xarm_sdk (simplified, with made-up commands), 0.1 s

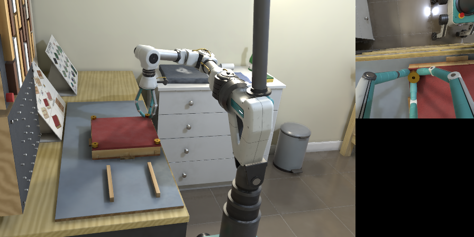R 353 -435 79, 0 0 -100, 56 83 0, 20, tips 0 -19 199, 14 3 199, -15 6 199. Base. Camera 617 1049 784, -24 -87 -43, -97 24 7
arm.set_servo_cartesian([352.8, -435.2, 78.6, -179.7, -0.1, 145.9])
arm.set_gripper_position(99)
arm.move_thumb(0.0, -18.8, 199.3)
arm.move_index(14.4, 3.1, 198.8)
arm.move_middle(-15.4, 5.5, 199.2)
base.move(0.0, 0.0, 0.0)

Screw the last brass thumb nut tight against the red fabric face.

arm.set_servo_cartesian([354.3, -434.2, 78.9, -179.9, 0.0, 145.8])
arm.set_gripper_position(106)
arm.move_thumb(0.0, -19.8, 199.2)
arm.move_index(14.4, 3.6, 198.6)
arm.move_middle(-16.9, 6.0, 199.2)
base.move(0.1, -0.1, 0.0)
